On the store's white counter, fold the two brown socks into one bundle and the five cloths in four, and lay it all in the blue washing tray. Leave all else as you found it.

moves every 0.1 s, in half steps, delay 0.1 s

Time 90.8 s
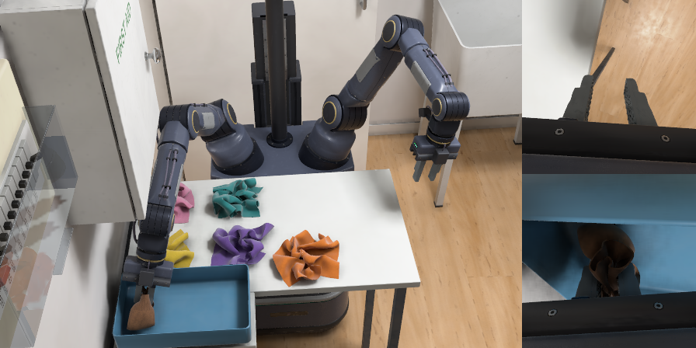C540 R416808493477585453597525497014e437746598 L596784576483599500597517520034e589720653

hold
hold
R496500502
R494502502
R494504502
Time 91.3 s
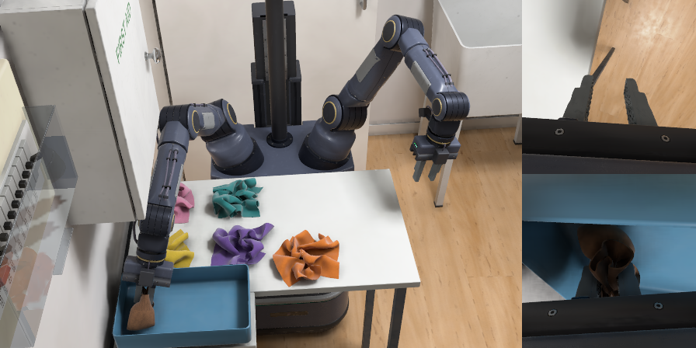C540 R416808493477585453597525497014e437746598 L596784576483599500597517520034e589720653

R494504502
hold
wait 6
R500502502500502500519
hold
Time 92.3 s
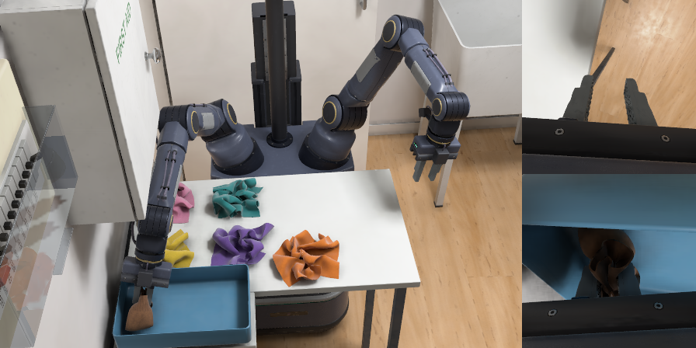C540 R415808493477585453597525497014e437746598 L596784576483599500597517520034e589720653

R500500502500500500500
hold
hold
hold
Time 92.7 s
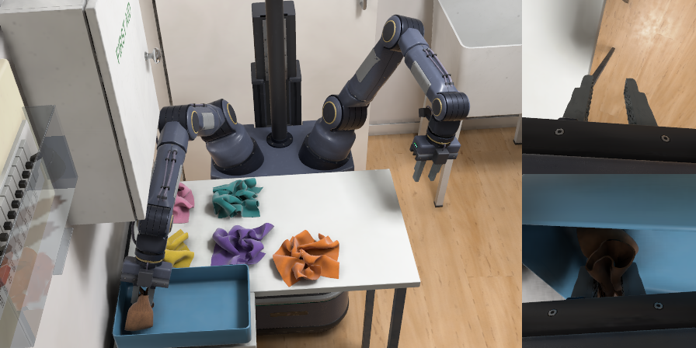C540 R415808493477585453597525496027e437746598 L596784576483599500597517520034e589720653

R502504502500500500511
hold
hold
hold
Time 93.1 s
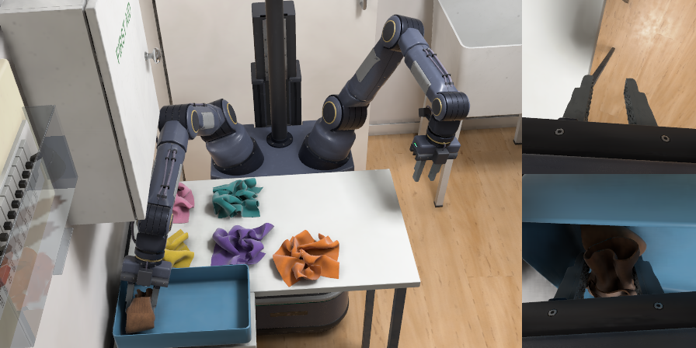C540 R415808493476585452597525496044e437746598 L596784576483599500597517520034e589720653

R502502504
R506492508
R508478514502500500504
R511460520
R513448524
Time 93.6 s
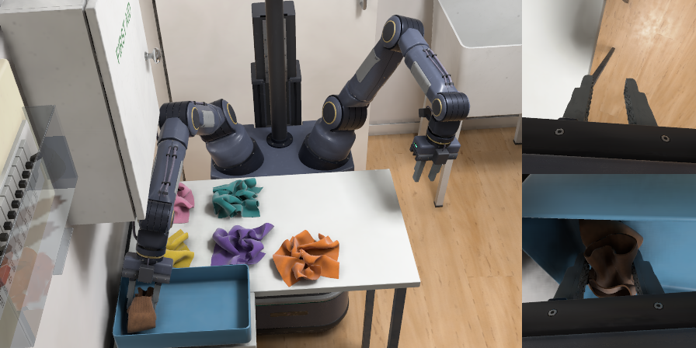C540 R416805495477585453597524496044e437744599 L596784576483599500597517520034e589720653

R521442527500498498500
R525444527500498494500
R529446525500498492500
R525456523500498494500
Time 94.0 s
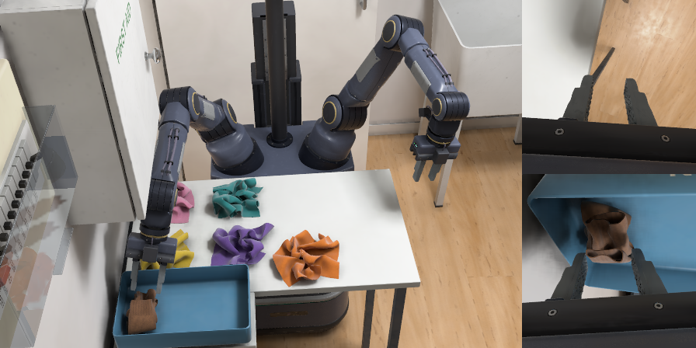C540 R421793500479586453598522497048e438737605 L596784576483599500597517520034e589720653

R514476514
R504492504500500498500
hold
hold
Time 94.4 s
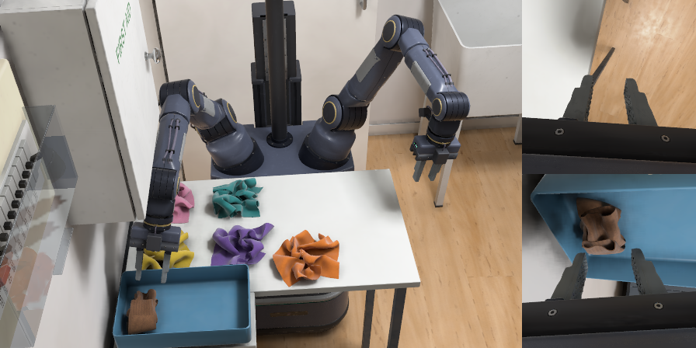C540 R423789502482586453598520498048e438734608 L596784576483599500597517520034e589720653

hold
R502498504 L498498502
R512496510502494502500 L488498498498508500500
R521496519506488502500 L478500493496518498500
R529496525508484504500 L470500493496524498500
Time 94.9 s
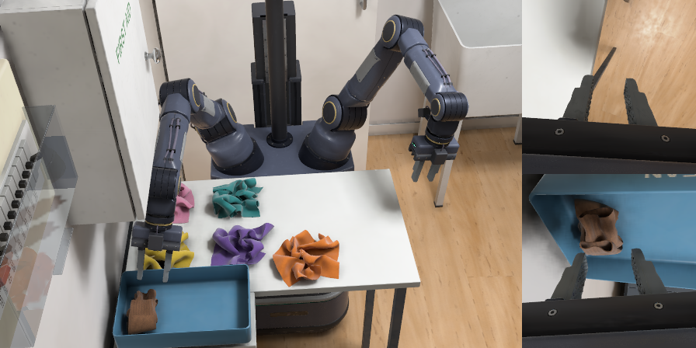C540 R425788503482587453598521501048e438734609 L594784575483599499597517516034e589720653

R533496525510484504496 L468500491496526498500
R539494527510482502500 L464500491496528498500
R541496529510480502500 L462500489496528496500
R541496531510480504500 L460500489494530496500
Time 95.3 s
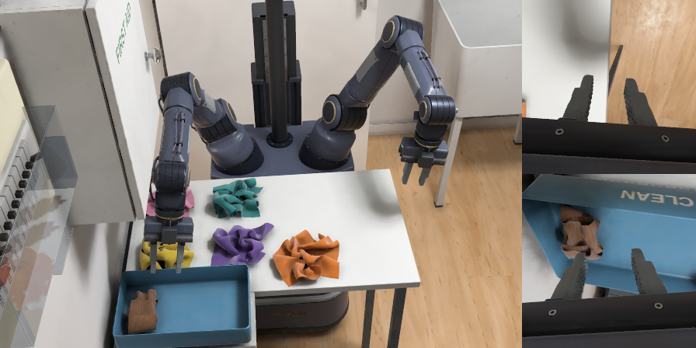C540 R433788508486589457596522515047e439731611 L587785573485599500599515496034e588720651

R545496534512478504500 L458500487494534496500
R545494534512478502500 L458500487496534498500
R543494533510476502495 L458500487496534498500
R547496534510476502500 L456498487494534496500
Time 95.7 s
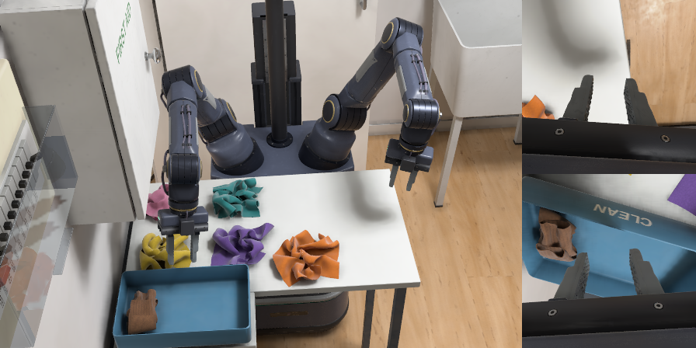C540 R442787515490592463592523532039e440728614 L578785570487599500595512472034e588720648

R547496536512474502500 L454500486496534496500
R543496533512474502500 L456500487496534496500
R543496533510474500500 L456500485496534498500
R541496533508476500500 L458500487496534498500
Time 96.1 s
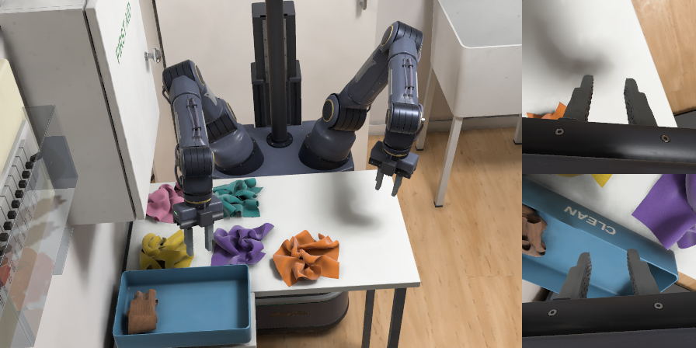C540 R452787522495595469583521551039e441726617 L569785566490600500585508448034e587721644

R541496533508474500495 L460502487496532498496
R537496531510474500500 L462502487496530496500
R533498529508474500500 L464502487498530496500
R531500529508474500500 L462502489498530498500
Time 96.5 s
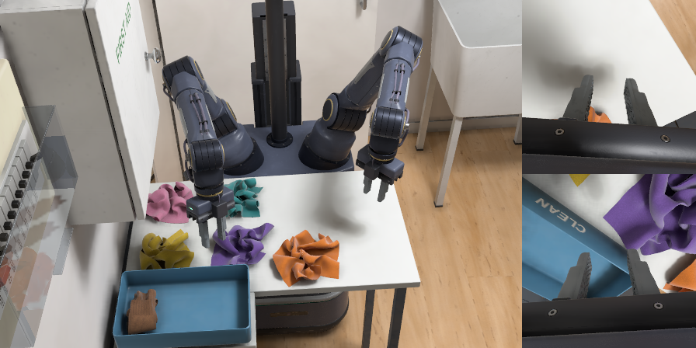C540 R461786528500597474572518567039e441725619 L560786563493600499570505429034e586722639

R531500529508474500500 L464504489498528498500
R529500529508472500500 L464508487498528498500
R529500529506470498496 L464512485498530498500
R527500529506470498500 L464514487498530498500
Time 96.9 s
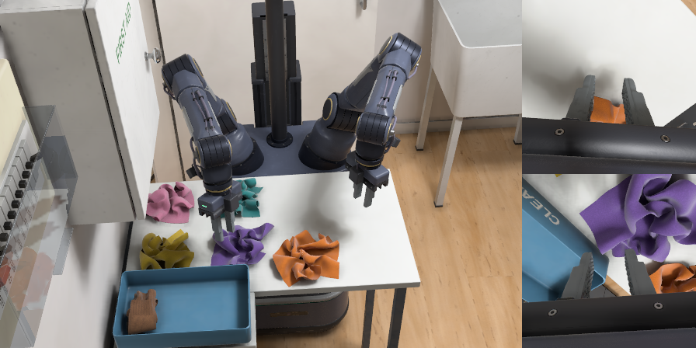C540 R467786534504598480556514582030e440724620 L553787559494600500553503415030e584724634

R527500529506470498500 L464514487498530498500
R527502531506468498500 L464516487498530498500
R527502529506468498500 L464518487498530498500
R525502529506468496500 L466518487498528498500
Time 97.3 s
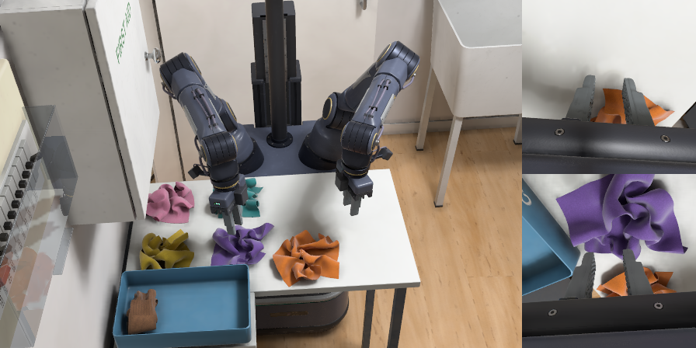C540 R473787540510599486536510593030e439724621 L545791556496600500532502405030e582727628

R525504529504468496500 L466520487498528498500
R523502527504468496500 L468520487498528498500
R523500525504470496500 L470518487498526498500
R521502525504472496500 L470518489498524498500
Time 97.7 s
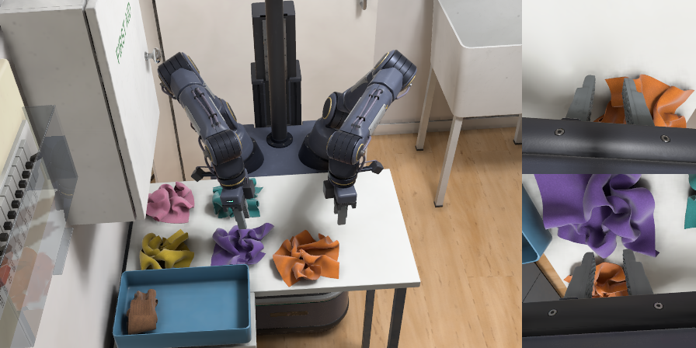C540 R478787546515599493513506599030e438724622 L538795553498600500512500401030e579729621

R521502527502474496500 L470518491500524498500
R519502523502476496500 L474516491500522498500
R517502521502478494494 L476516491498520498494
R515502519502480496500 L478512491498518500500
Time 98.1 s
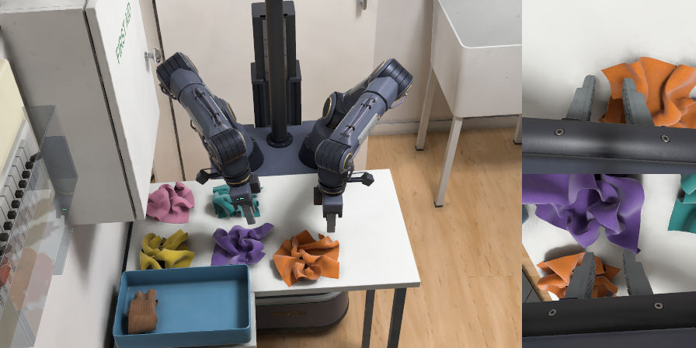C540 R483788550519598498494503600030e437724622 L532799550499600500494500400030e576732616

R513500516500484496500 L482510493500514500500
R510498510500490498500 L492506498500508500500
hold
L500498502
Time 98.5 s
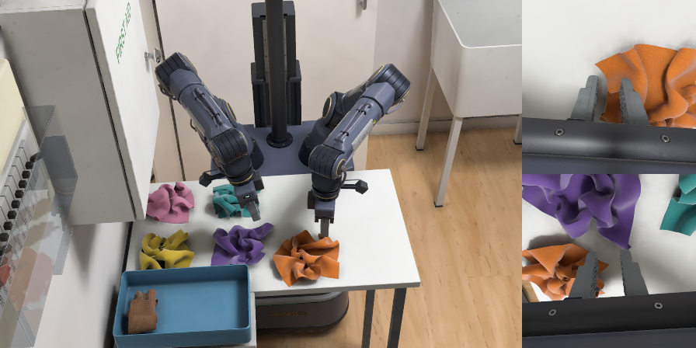C540 R485789553521598500484503599024e436724622 L529802549499600500486500401024e574734613

hold
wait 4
L504498502
Le504506494
hold
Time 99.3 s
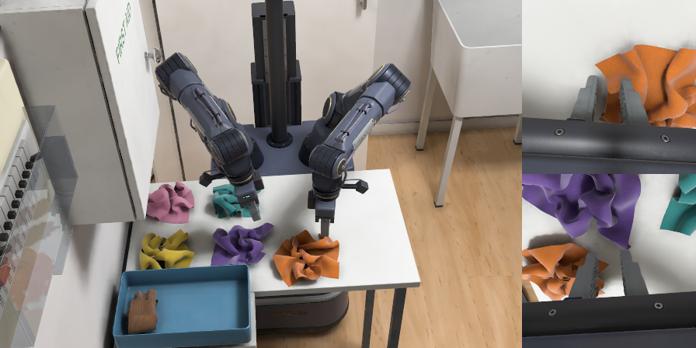C540 R485789553521598500484503599024e437724622 L530801549499600500486500401024e574734613

hold
hold
L502512500500502500500
L506528500500502500503
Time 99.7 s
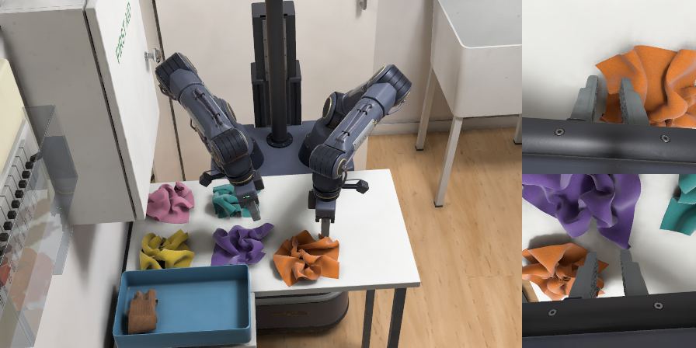C540 R485789553521598500484503599024e437724622 L530802549499600500486500401024e575735613

L506536500500502500500
L504532502
L502524502
L502518502
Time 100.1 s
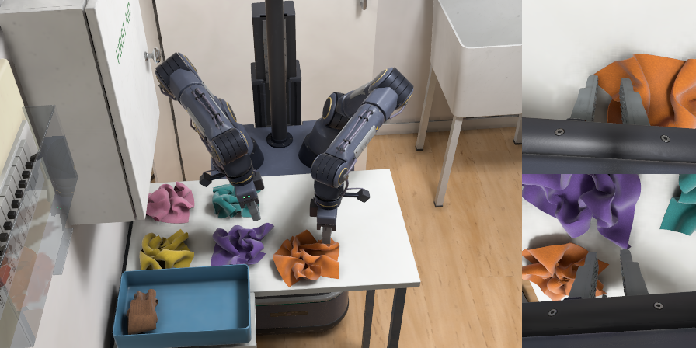C540 R485789553521598500484503599024e437724622 L531809549499600500484500401027e576736612

L502512500
R500500502 L500510502500502500497
L500508502
hold
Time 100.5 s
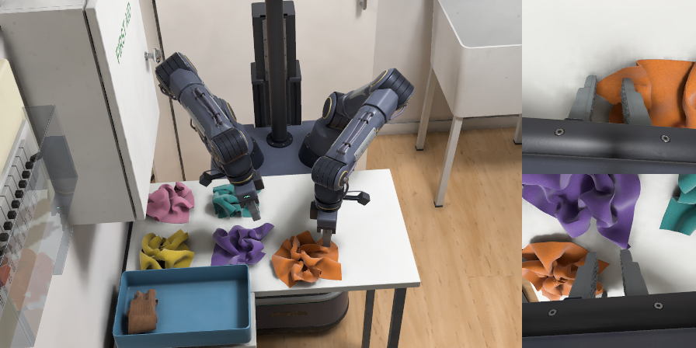C540 R485789553521598500484503599024e437724622 L531811549499600499484499401026e576737611

hold
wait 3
L500506504502500498493
hold
hold
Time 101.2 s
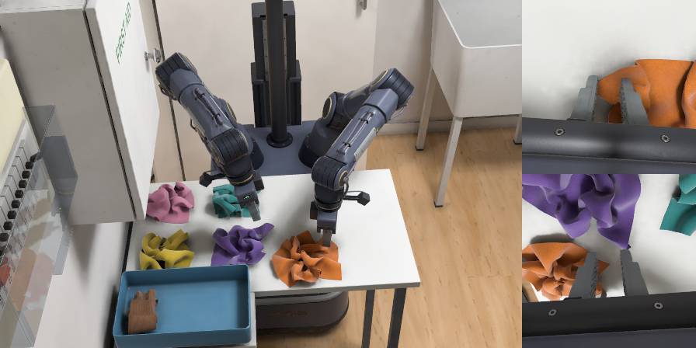C540 R485789553521598500484503599024e437724622 L531811548499600499484499401024e576737611

hold
hold
hold
L502508504502500500493
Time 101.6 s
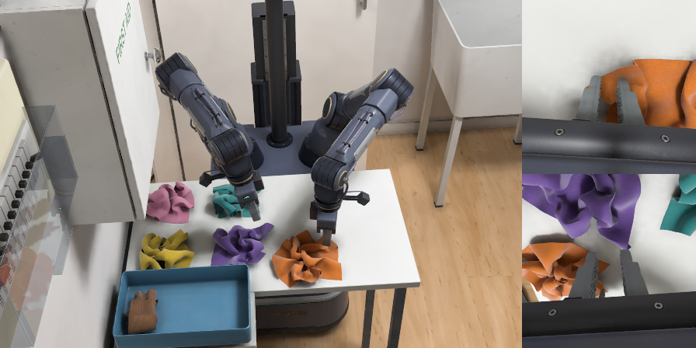C540 R485789553521598500484503599024e437724622 L531811548499600499484499401017e576737611

hold
hold
L502506506502500498500
L502506506502500498495
L502506504502500498495
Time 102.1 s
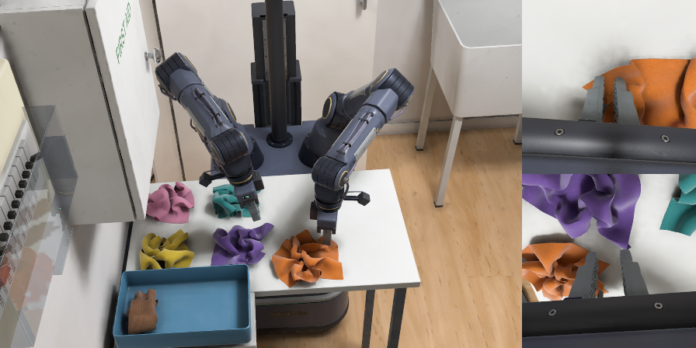C540 R485789553521598500484503599024e437724622 L531811548499600499484499401010e576737611

L500508504
hold
hold
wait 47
R508502500500498502500 L504500506
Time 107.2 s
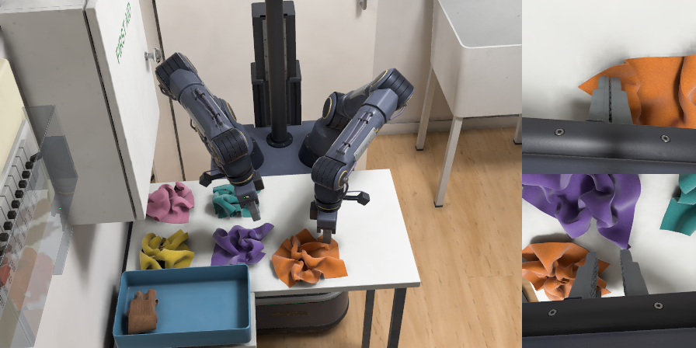C540 R485789553521598500484503599024e437724622 L531811548499600499484499401000e576737611

R518504501498496506500 L508492508
R524506501498496508500 L510486508
R526508501500496508500 L512482508
R526510501500496506500 L516484509500500502500
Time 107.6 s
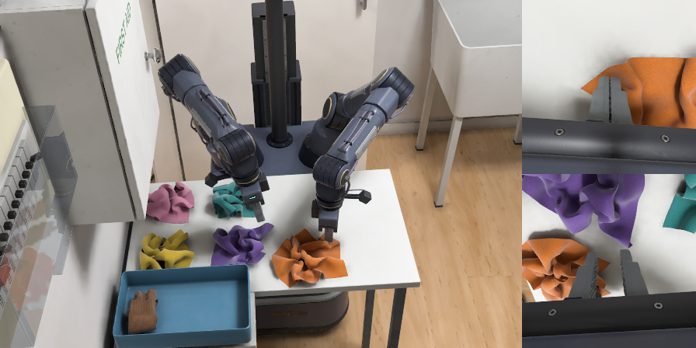C540 R488790552517598500482503598024e439725620 L532809549500600500484500401000e577736612

R526514501500496506500 L520484509500502506500
R528516501498498506500 L526486511500502510500
R528518501498498504500 L532488513500502512500
R530520501500498504500 L538490515500502514500
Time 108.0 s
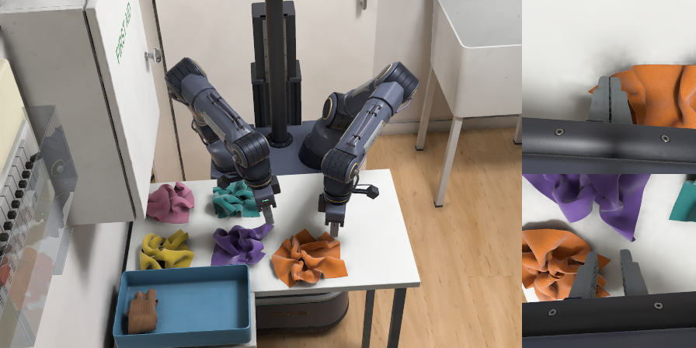C540 R494793552513599500479502598024e444726617 L536806551496600500483499401000e581734616

R528520501500498504500 L536490515499504518500
R528520501500498506500 L536490515499504518500
R524518503 L534490515497504516500
R520516503500498504500 L530492513498504514500
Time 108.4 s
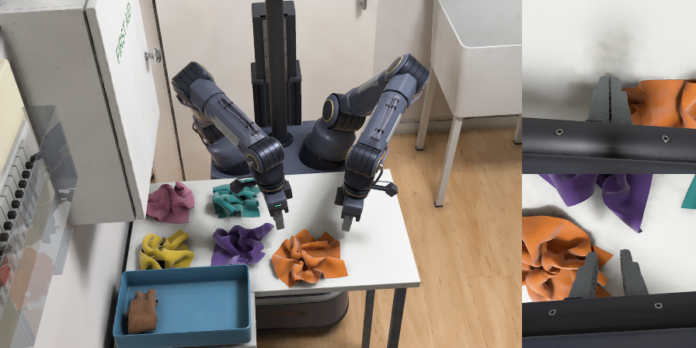C540 R500797552509600500478502597024e448727614 L544805554484599500481496402000e589733623

R516512503 L524494513500502512500
R510506500 L514494506
L504498504500500502500
hold
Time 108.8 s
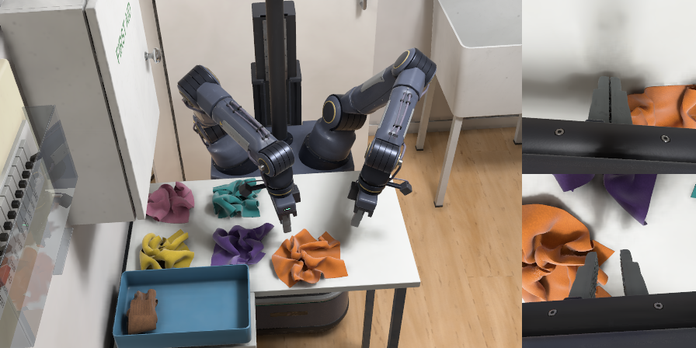C540 R504800552507600500477501597024e451729613 L549803556476597499480494402000e593732628

hold
R494498502 L490498498502490496507
R486496502500500496500 L480500495506480492511
R480494501500500494500 L472502493506474490500
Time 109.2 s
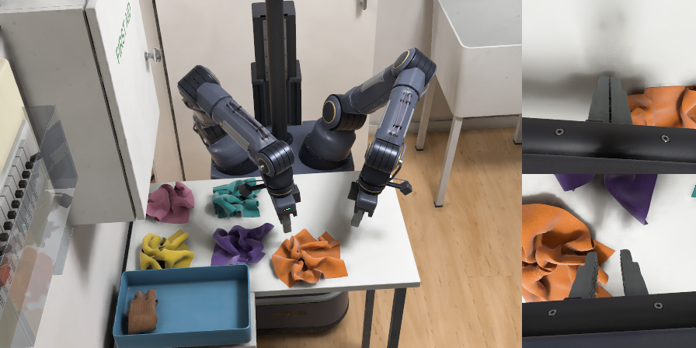C540 R504800552507600500477501597024e451729613 L549803555476597499482494402000e593732627

R478492501498500492500 L470500491506470488518
R478492503498500492500 L468500493504466486500
R476492501500500492500 L466502493504464486500
R480494501500500494500 L466502493504466488500
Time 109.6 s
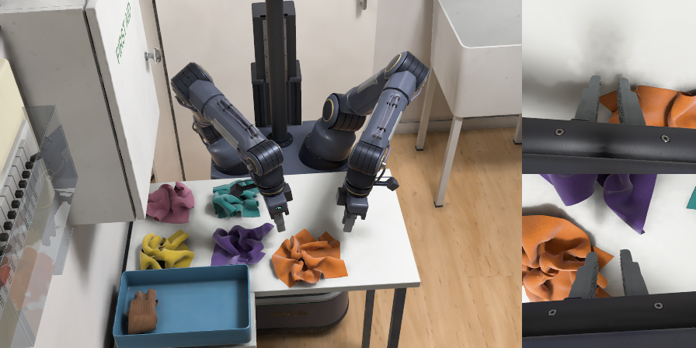C540 R499798552513599500477503597024e446727615 L543804553485599499504500400018e586732623

R482494501500500494500 L470502493504468488508
R488494502 L472502495502472488500
R490498502500500498500 L476504497500476490500
R496498502500500498500 L478510499500478492500
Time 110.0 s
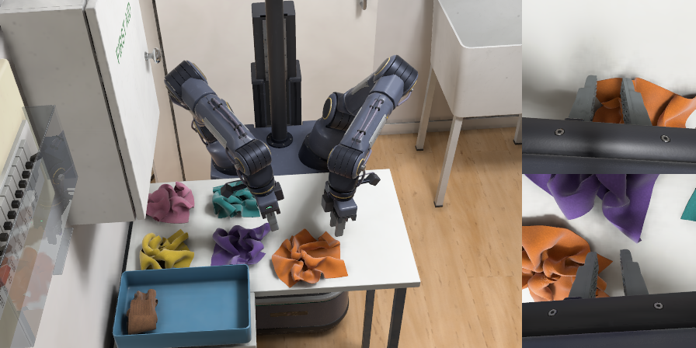C540 R496797552517599500477504597024e443727616 L536805551494600500528501404026e579732618

L482514501500480494500
L486518502500486496500
L490520502500490498500e494510486
L494518502e500510488
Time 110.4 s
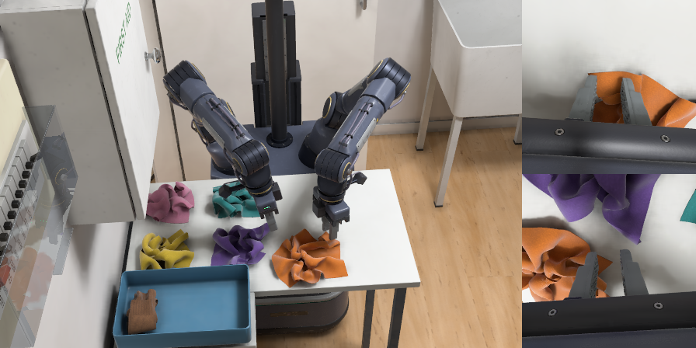C540 R495797552518598500477504597024e442727616 L532808551499600500541500409026e574732616

L498514502
L500510502500500500500
L500508502
hold
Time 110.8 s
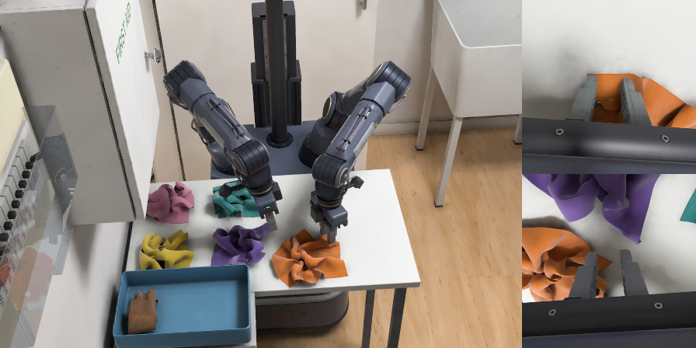C540 R495797552518598500477504597024e442727616 L531811551499600500543500410026e575733614

hold
L502504502500500500490
L502504502500500500490
L500504502500500500490
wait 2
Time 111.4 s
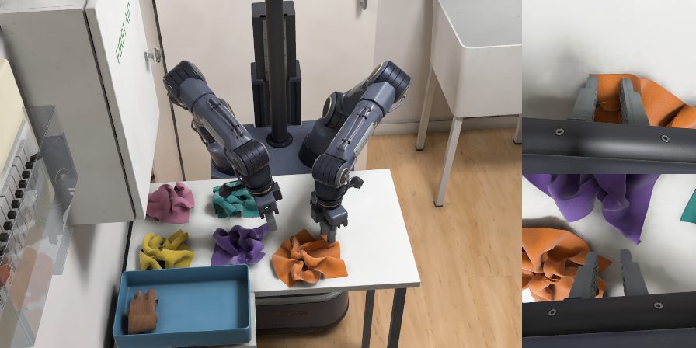C540 R495797552518598500477504597024e442727616 L531811551499600499544500410017e574733614

hold
L502504502500500500493
hold
hold
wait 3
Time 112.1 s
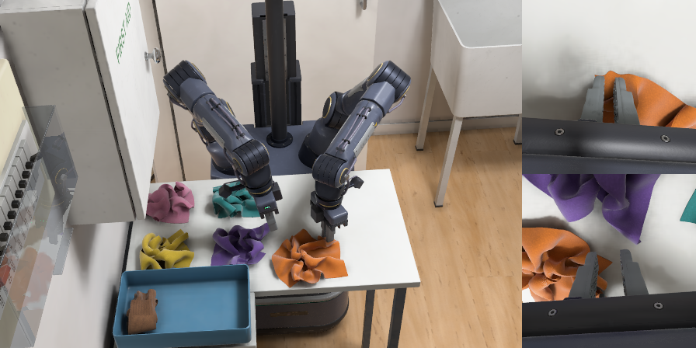C540 R495797552518598500477504597024e442727616 L531811551499600499544500410010e575733615

L500504502502500498495
L500504502502500498495
L500504502500502500500
hold
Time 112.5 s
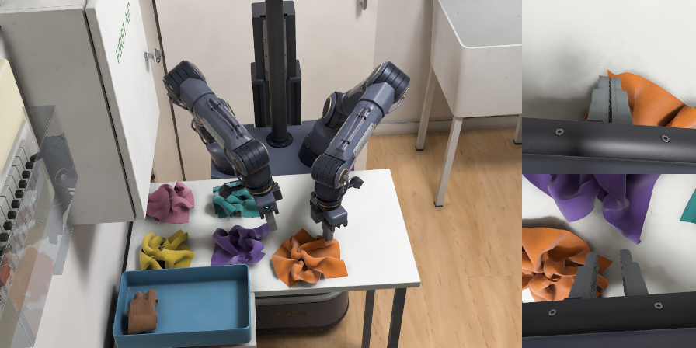C540 R495797552518598500477504597024e442727616 L531811551500600500544500410001e574733614

hold
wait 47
R502500502 L504498504
R504500502500500502500 L506492504
R506502502 L510486504
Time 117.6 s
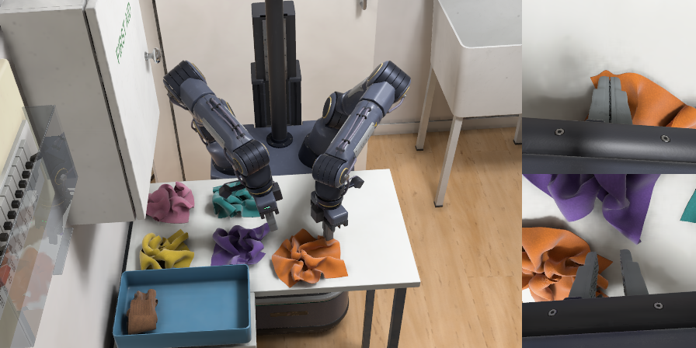C540 R495798552518598500477504597024e442727616 L532811551500600500543500410000e574733614

R508502502500500504500 L512482504
R508502502 L516484507500504502500
R510502502500500504500 L518488507500508506500
R514502502500500506500 L524490509500514510500
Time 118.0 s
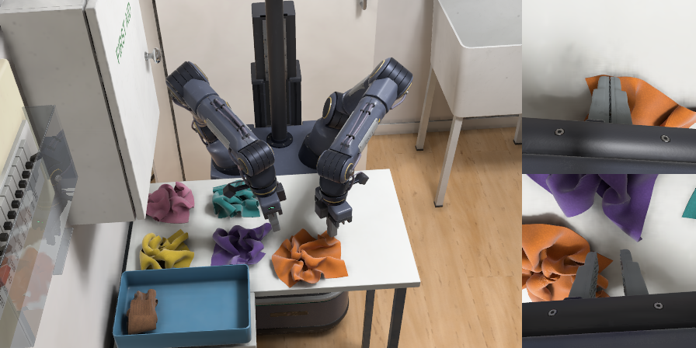C540 R497798552515599500477503597024e444727615 L535808552499600500541500409000e576732616

R518504503500500506500 L528490509498522512500
R520504503500500506500 L532490511497528516500
R520506503500500506500 L534490511495530518500
R518504503498500506500 L532492509495528516500
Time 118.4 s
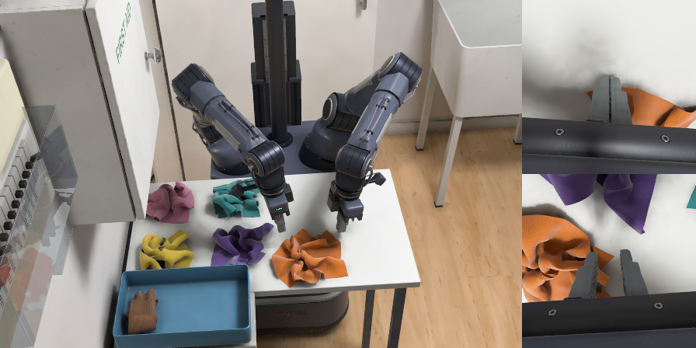C540 R501799552511599501477502597024e448728614 L541806554488599500525502403000e583731621

R516504503498500506500 L530492509495528516500
R516502503500500506500 L524494509496524514500
R512502502 L522494509496518512500
R506500502500500502500 L510496504498510506500
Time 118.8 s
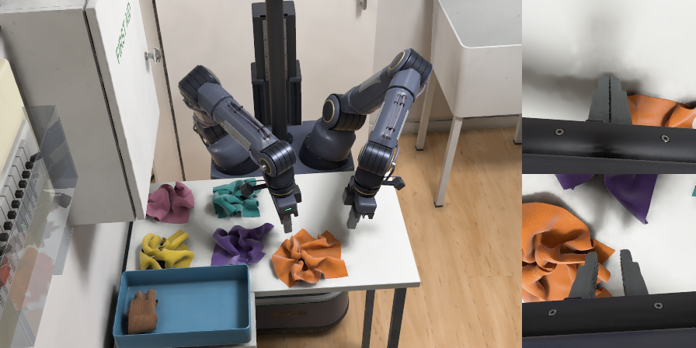C540 R505800552506600500477501597024e452729612 L547805555477597499506501400000e590732626

L502498502498504502500
hold
hold
R492498502500500498500 L492500500502494496509
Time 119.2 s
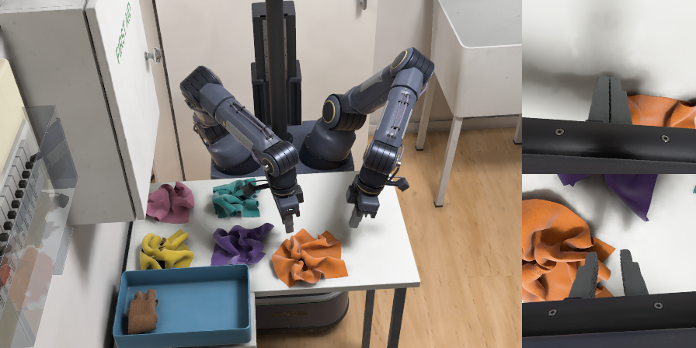C540 R505800552505600500477501597024e453729612 L548805555475597499503499400000e592732627

R484496501500500496500 L482500495502488492518
R478492501500500492500 L474498491504486490500
R476490501500500490500 L472498489504484488527
R474492501500500492500 L470498489502484486500
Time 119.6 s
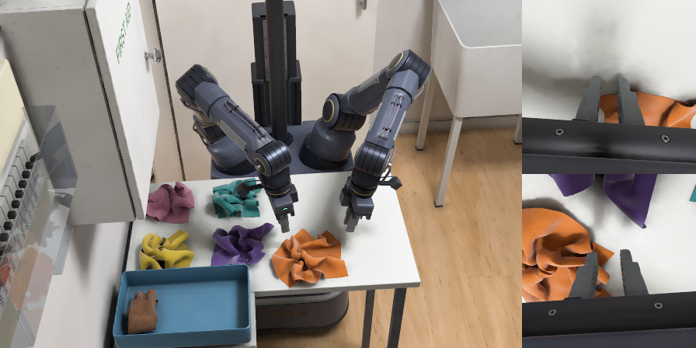C540 R502799552510600500477502597024e450728613 L544805554481598500511502401024e589732625

R476492501500500492500 L470500489502482486509
R478490501498500492500 L470500491502480488500
R480492501500500492500 L472500493502482488503
R484494501500500494500 L474500493500482488500
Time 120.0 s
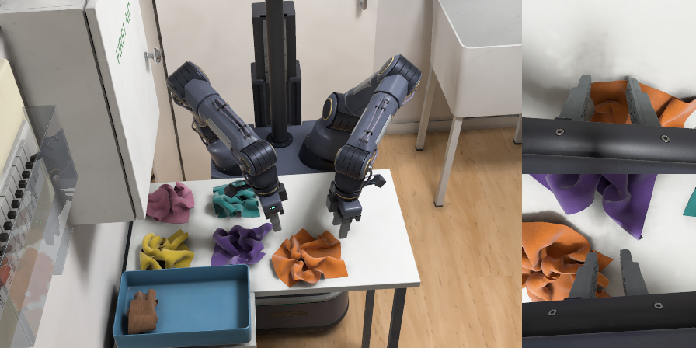C540 R497798552515599500477504597024e444727615 L538805551491600500525502403042e582732620

R490496502 L476502495500484490500
R496498502 L478506499500484492500
L482510501500482494500
L486516502500484496500
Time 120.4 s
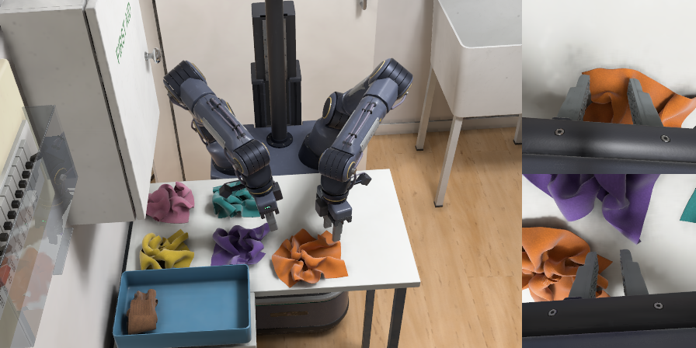C540 R495797552517598500477504597024e442727616 L533806550498600500537500407042e576732616

L490520502500490496500
L494518502500494498500
L498512502
L500510502
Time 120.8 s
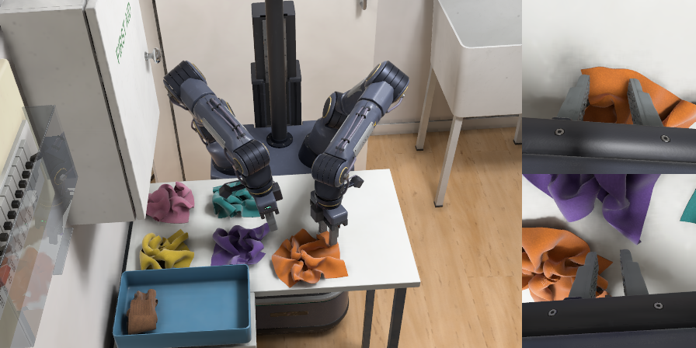C540 R495797552517599500477504597024e442727616 L531810550500600500544500410042e573733614

L500508502
hold
hold
L500502502500500500494
hold
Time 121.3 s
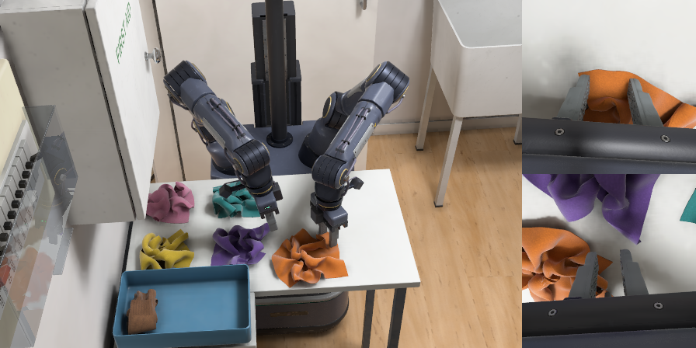C540 R495797552517599500477504597024e442727616 L531811550500600499544500410042e573733614

hold
hold
hold
hold
L500502504502502500496
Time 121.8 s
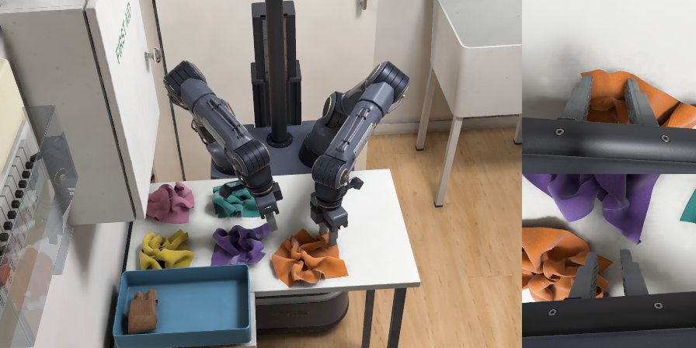C540 R495797552517599500477504597024e442727616 L531811550500600499544499410036e573733614

hold
hold
hold
L500502502500500500495
hold
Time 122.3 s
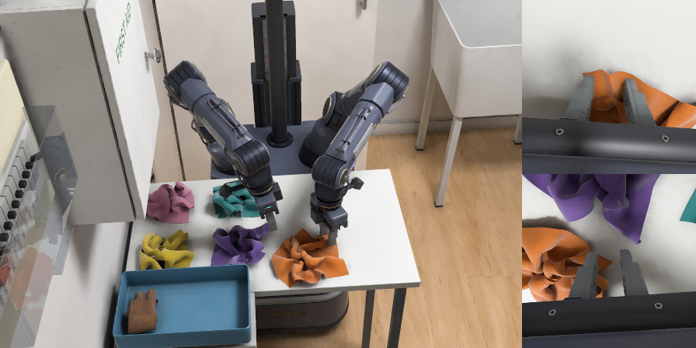C540 R495797552517599500477504597024e442727616 L531811550500600500543500410032e573733614

hold
hold
L500502504502500500496
hold
hold
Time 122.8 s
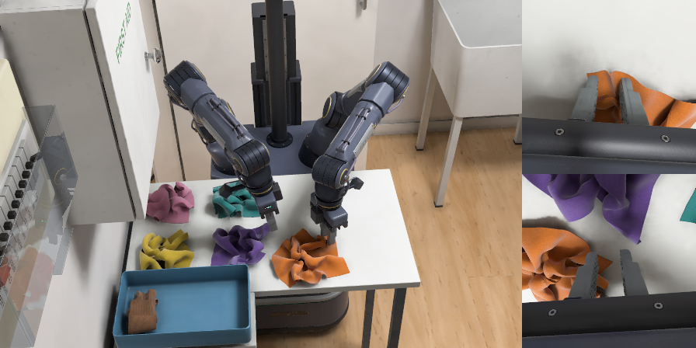C540 R495797552517599500477504597024e442727616 L531811550500600499543500410023e573733614

hold
L500502502500500500495
hold
hold
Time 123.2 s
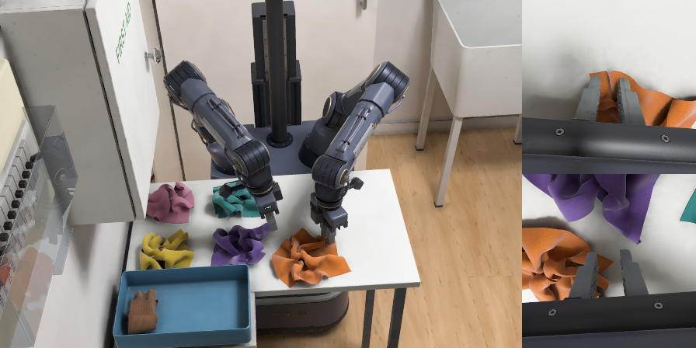C540 R495797552517599500477504597024e442727616 L531811550500600499544500410018e573733614

hold
L500502504500500500495
hold
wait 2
L502502504502502500496
